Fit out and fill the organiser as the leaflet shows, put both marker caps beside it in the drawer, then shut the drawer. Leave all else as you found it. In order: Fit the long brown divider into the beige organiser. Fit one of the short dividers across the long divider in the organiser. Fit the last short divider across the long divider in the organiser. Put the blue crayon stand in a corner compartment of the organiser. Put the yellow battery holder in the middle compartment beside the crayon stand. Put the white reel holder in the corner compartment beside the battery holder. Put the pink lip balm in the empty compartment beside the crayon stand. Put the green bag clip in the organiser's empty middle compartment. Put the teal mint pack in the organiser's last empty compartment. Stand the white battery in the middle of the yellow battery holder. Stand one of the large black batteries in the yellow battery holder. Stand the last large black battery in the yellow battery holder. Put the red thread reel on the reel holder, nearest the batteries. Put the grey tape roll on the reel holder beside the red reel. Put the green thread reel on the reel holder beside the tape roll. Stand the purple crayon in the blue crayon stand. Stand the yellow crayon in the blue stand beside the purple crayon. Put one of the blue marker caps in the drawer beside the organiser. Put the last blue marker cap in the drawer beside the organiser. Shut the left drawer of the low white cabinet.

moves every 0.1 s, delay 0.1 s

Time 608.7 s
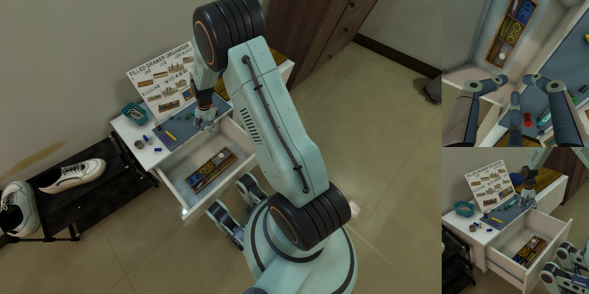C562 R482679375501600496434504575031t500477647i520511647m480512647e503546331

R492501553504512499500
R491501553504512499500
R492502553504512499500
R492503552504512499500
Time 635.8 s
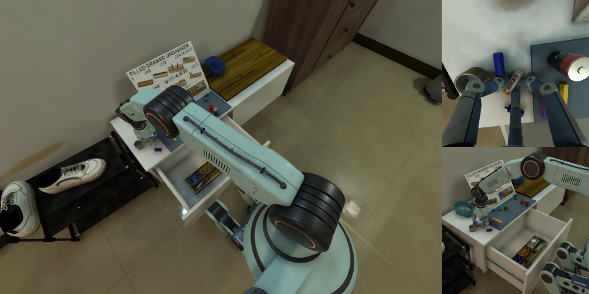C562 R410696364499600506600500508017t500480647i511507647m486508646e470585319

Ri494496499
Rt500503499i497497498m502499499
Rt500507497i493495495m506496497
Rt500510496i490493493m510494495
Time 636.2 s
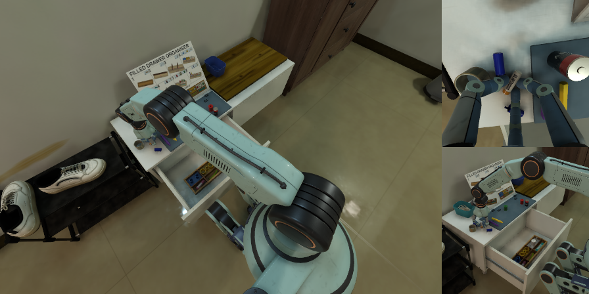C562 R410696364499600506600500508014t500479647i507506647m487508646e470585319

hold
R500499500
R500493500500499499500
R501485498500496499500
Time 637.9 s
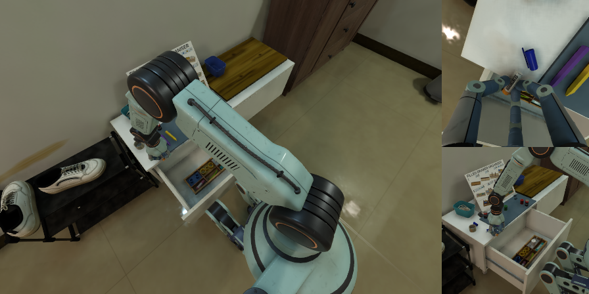C562 R427694341495600505574500567009t500481647i504506645m491506644e474560313

R500502501501498500500
R500503501502497501500
R500504501502497502500
R500504501
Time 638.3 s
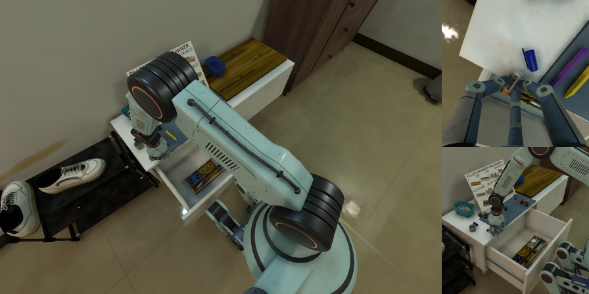C562 R427695341494600506572500569009t500481647i504506645m491506644e474561313

R500503501
R500501500500499500500
R500500500
hold
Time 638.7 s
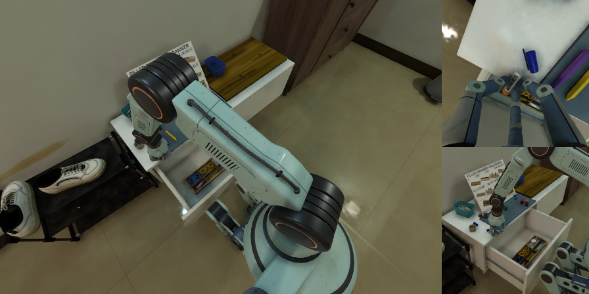C562 R428696341494600507571500571009t500481647i504506645m491506644e473561313

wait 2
Rt500507497i496494496m503497498
R500499500t500503498i503499499m498501500
Rt500499500i512504501m492504502
Rt500497500i514505501m490505502
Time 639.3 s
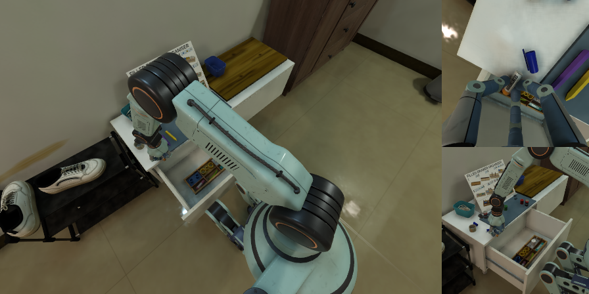C562 R427696341493600507571500571009t500481647i504506645m491506644e473561313

Ri514505501m490504502
Ri507503501m495502501
hold
hold
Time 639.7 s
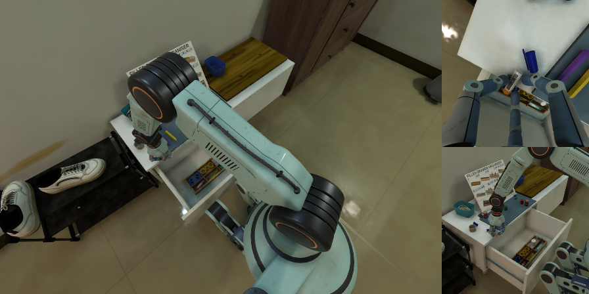C562 R427696341493600507571500571029t500478647i519511646m481511647e473561313

R501496499501502503500i499500500
R502492497501505506500
R506493493502510513500
R508496490502515519500
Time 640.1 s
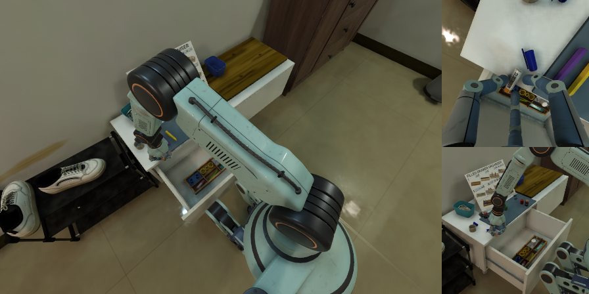C562 R428694341489599508573502568029t500478647i519512647m480511647e475558313

R508498490503514518500
R507500492505512515500
R506501491506512514500
R507502490508513516500
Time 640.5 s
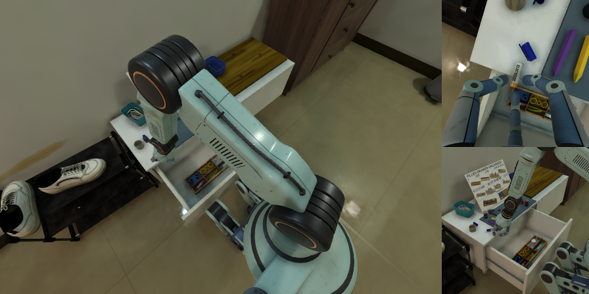C562 R430693337467593518583520553029t500478647i519512647m480511647e477553313

R507503490510514517500
R506505490513513517500
R505508492515511516500
R503510495516510515500
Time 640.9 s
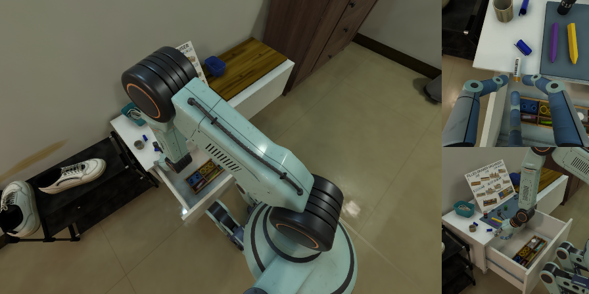C562 R433693334451578538585534540029t500478647i519512647m480511647e473558310

R501511498516508513500
R498509501513505509500
R495506504508503506500
hold
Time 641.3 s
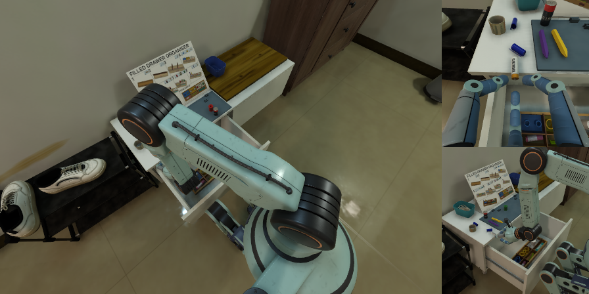C562 R433697333444558559583541538029t500478647i519512647m480511647e464574306

hold
R499500500
hold
hold
hold
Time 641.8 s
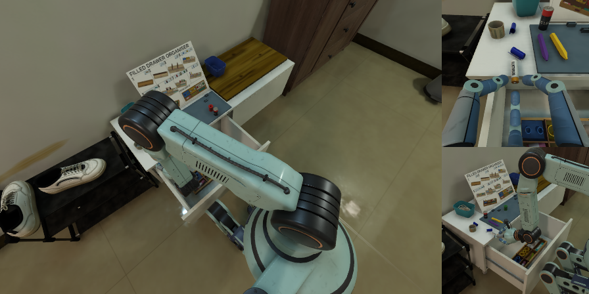C562 R432697334443555562582542538029t500478647i519512647m480511647e463577306

R497500502501497500500t500503499i497498499m504498499
R495500505501495500500t500506498i493495497m508496497
R494500506500496500500t500502499i498498499m503499499
R494500506t500498501i502501501m498501501
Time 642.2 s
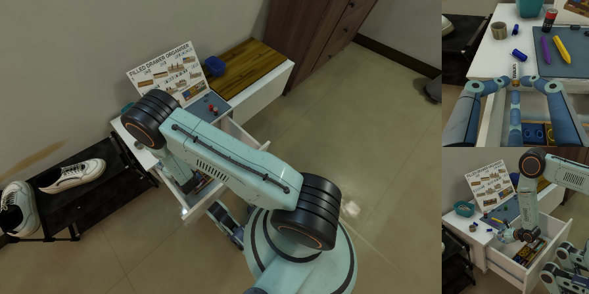C562 R431697335441554560581542542019t500482645i515509645m485509645e464577307

R496500504
hold
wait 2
Rt500505500i496498500m504498500
R499501501
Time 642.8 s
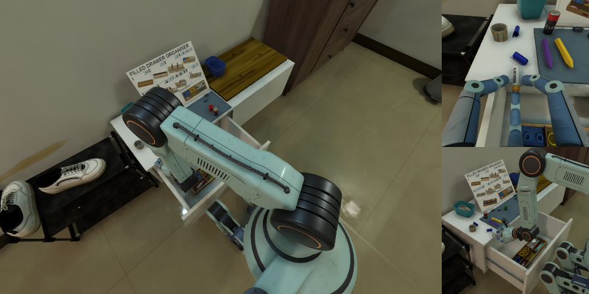C562 R429697337440554559580542543026t500479647i518510646m482510647e464577308

Rt500505500i496498500m504498500
Rt500505500i496497500m504497500
Rt500505500i496497500m504497500
Rt500505500i499500500m505497500
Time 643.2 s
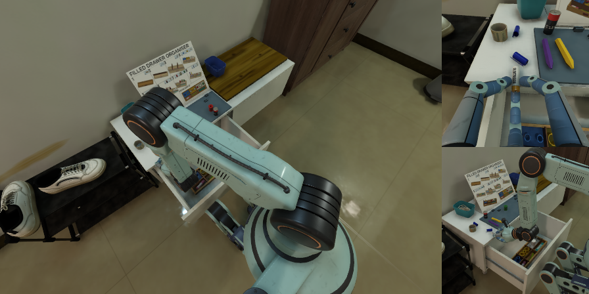C562 R429698337440554559580542543015t500485647i514508647m486508647e464577308

Rt500503498i496498497m504498497
Rt500506496i491495495m508496495
Rt500507496i489493494m509495494
Rt500505497i492495496m507496496
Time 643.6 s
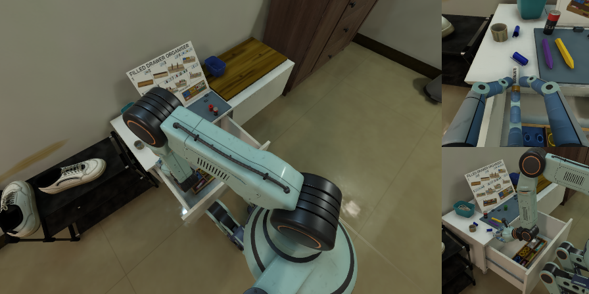C562 R429698337440554559580542543012t500487646i513508646m488507646e464577308

hold
hold
R500492500499499500500i492495496
R502484501498497498500t500506497
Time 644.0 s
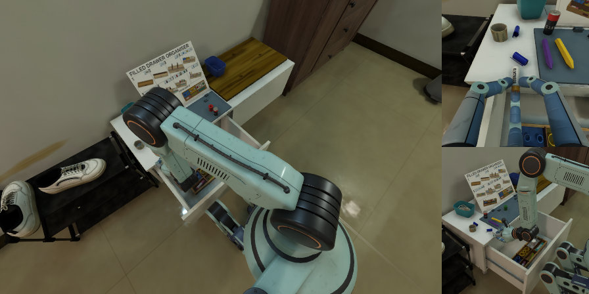C562 R429698337440554559580542543012t500487646i513508646m488506646e464577308

R514483504493494493500i492494496
R527486507489492489500i492493495
R539490508487490486500t500507497i491492495m507497497
R547494510487489483500i490492494m508497496
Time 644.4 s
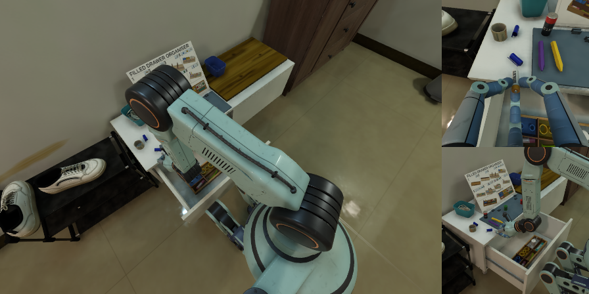C562 R435691338441565549580539545010t500487646i512508646m489506645e472564313

R551497510489488481500
R550500510490487481500
R548504510491485480500i491492494
R546509510493483478500
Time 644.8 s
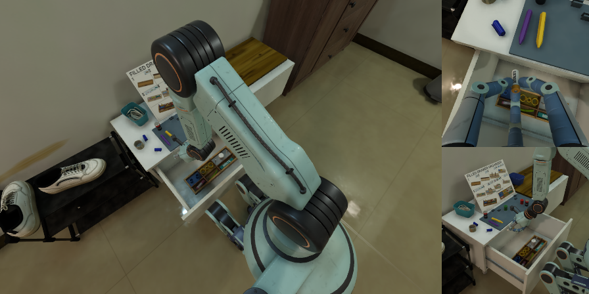C562 R456690341454585527580526554010t500487646i512507646m490506645e487551322

R539516508495479476500
R530522507496477476500
R521530506498474475500
R513537503499472475500
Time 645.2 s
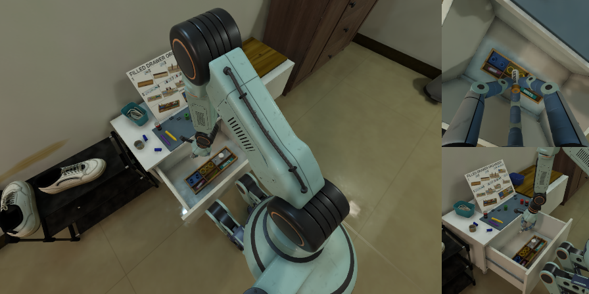C562 R474697344480597510566506575010t500487646i512507646m490506645e493550327

R505542501501471476500
R500544501503471477500
R498544501505471478500
R498544499506471479500i491491494m506497497
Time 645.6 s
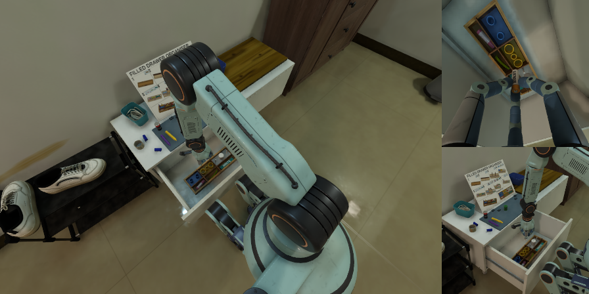C562 R478715345512599509527488596010t500487646i512507646m490506645e482568328

R497543499507472481500
R497542498508474482500
R498532498506484489500
R499522498503493495500
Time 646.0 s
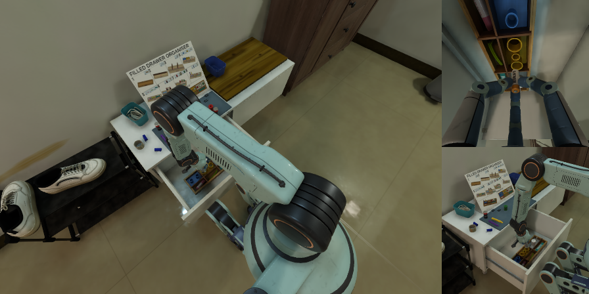C562 R478733346533590527481478596010t500487646i512507646m490506645e471591321

R500511499501497499500
Rt501508496
R500501500
hold
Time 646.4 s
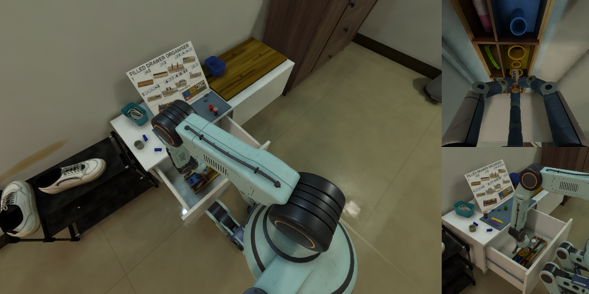C562 R478739345535588532474476594010t500487646i512507646m490506645e469598320

hold
Rt501508496i490491493
hold
hold
R500500500499500501500i491491494m505497498
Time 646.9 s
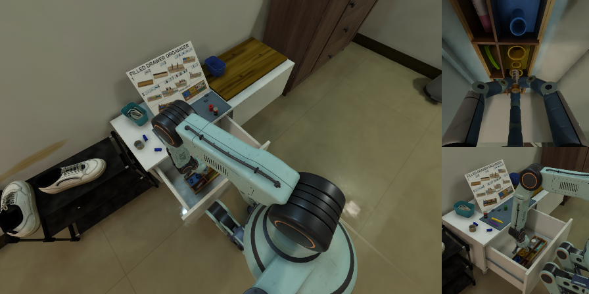C562 R478739345535588532474476594010t500487646i512507646m490506645e469598320

R500500500498500503500
R501500500497500504500
R501500501496500505500t501508496i490490493
R501501502496501505500
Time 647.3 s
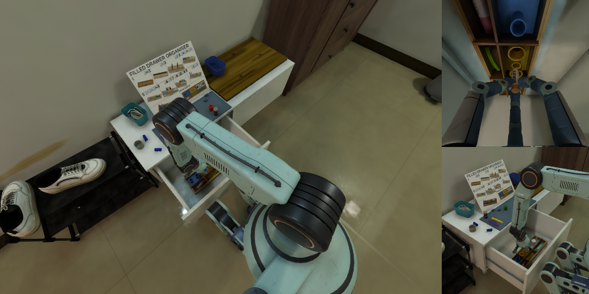C562 R478739345532590530474478594010t500487646i512507646m490506646e470597321

R501501501496500504500
R500501501497500505500
R500500501497500505500
R501500501496500505500
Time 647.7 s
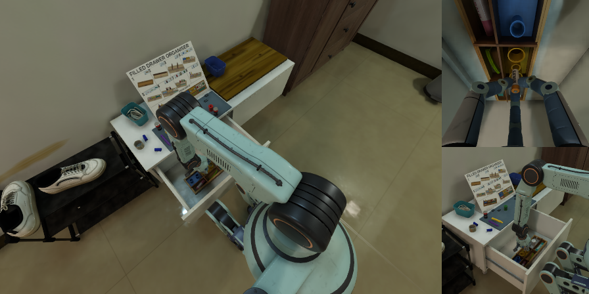C562 R478740346525594525476481595010t500487646i512507646m490506646e473595324

R501501501496500505500
R501501501497500504500
hold
hold
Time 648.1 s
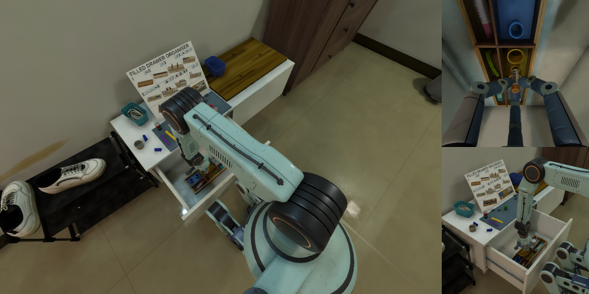C562 R478740346519596520477485596010t500487646i512507646m490506646e475594327

hold
hold
Rt501508496m504498498
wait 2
R500501500500500499500
R500503501501500498500t501507497i492491494m502499499
R499504501501500498500t501506498i493493496m501500500
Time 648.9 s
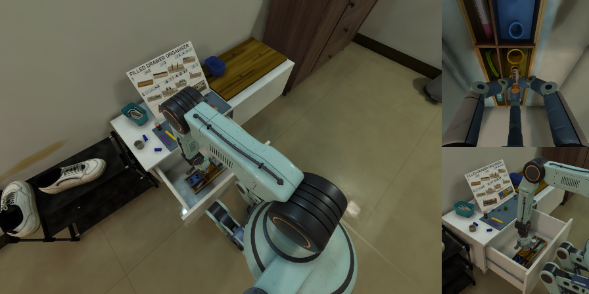C562 R478740346519596519477485596010t500487646i512507646m489506646e476594327

R500505500t501506497i493493495
R500505499t501507497m502499499
R500505500
R500505500
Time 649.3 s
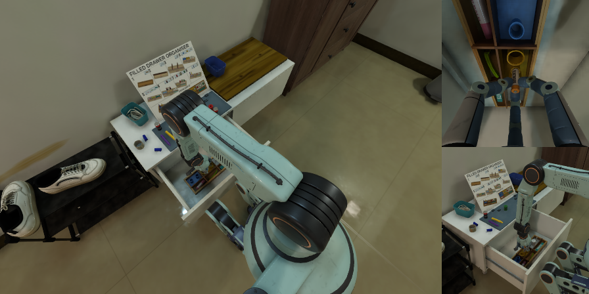C562 R478742346521596520477485596011t500487646i512507646m489506646e475596327

R500500500t501507497i492491495m504498498
Rm505497497
Rm506497497
Rt501508496
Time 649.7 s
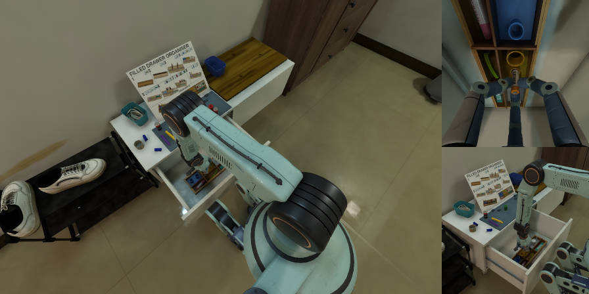C562 R478743346520596520477485596010t500487646i511507645m488506646e475597327

hold
hold
R500498500t501507497i494493496m503498499
R500496500
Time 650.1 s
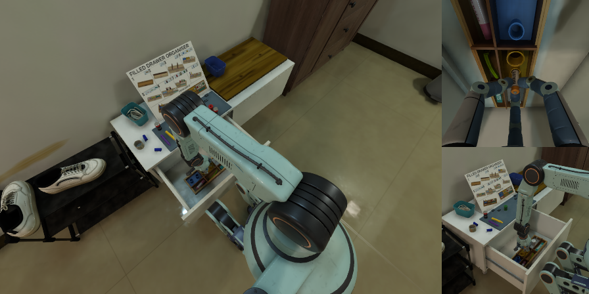C562 R478743346520596520477485596010t500487646i511506645m488506646e475597327

R500495500
R500495500i495493496
hold
hold
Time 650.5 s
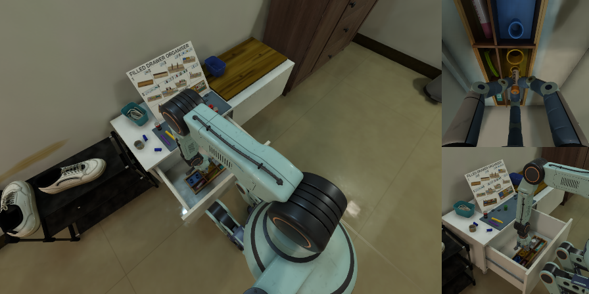C562 R478741346520596520477484596011t500487646i511506645m488507646e475595327

R500500500
hold
hold
R499501500500500499500
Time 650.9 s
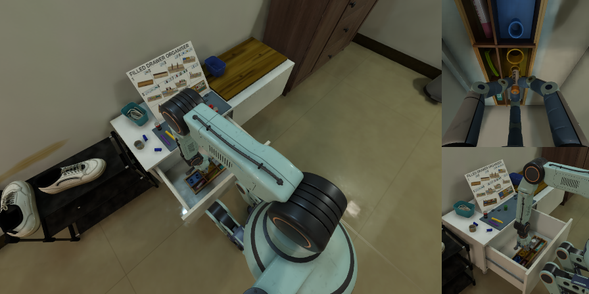C562 R478741346520596520477485596011t500487646i512506645m488507646e475595327

R499503499501500497500
R499505498501500497500
R499505499500500498500
R500505500
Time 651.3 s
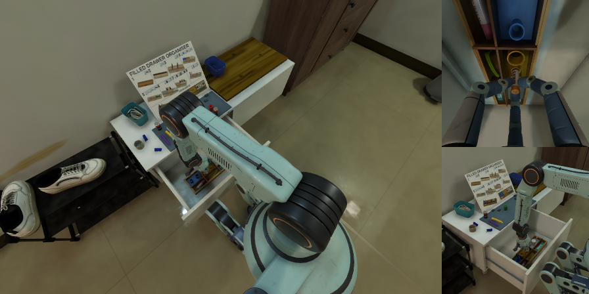C562 R478742346524595521477485596011t500487646i512506645m488507646e474596325

R500505500i495494497
R500505500
R500505500
R500505500
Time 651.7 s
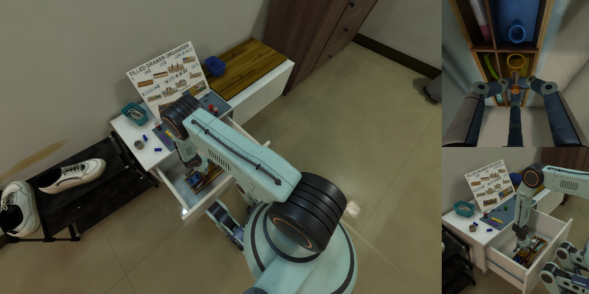C562 R478744346524595521477485596011t500487646i512507646m488507646e474599325

R500505500
R500505500
R500505500
R500505500
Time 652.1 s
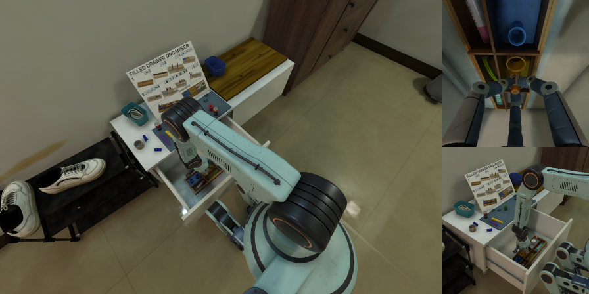C562 R478747346524595521477485596011t500487646i512507646m488507646e474601325

R500505500
R500505500
R499505500m504497497
hold
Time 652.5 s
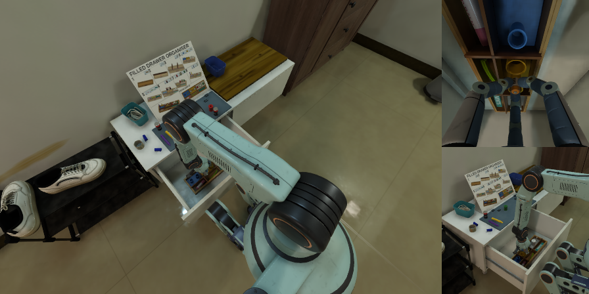C562 R478749346524595521477485596010t500487646i511506645m488507646e474603325

R501500500t501508496m505496497
R501500500
hold
Rm505497498
hold
